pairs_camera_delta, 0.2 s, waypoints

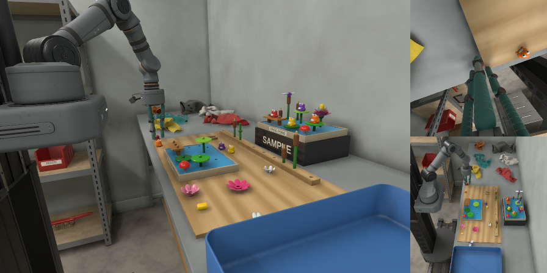R -216 -7 1017, 5 97 25, 65 16 -74, 35. Base. Camera 279, -5 -96 -26

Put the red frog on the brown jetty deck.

position x=+0 y=+0 z=+0 rotation rx=+0.1 ry=+0.0 rz=+0.0 grip=-19 | base forward=+0 left=+0 turn_left=+0.0
